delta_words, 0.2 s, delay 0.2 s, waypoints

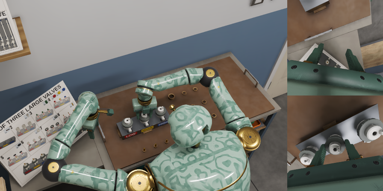R 10 1254 891, -1 100 0, 98 1 18, 52. L -219 1201 772, 0 100 0, -17 0 -99, 62. Base. Camera 1348, 0 78 63, 100 -1 0

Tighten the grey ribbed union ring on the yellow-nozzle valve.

R down 1 cw 50 close 10 L away 1 tipaway 0 B501499500
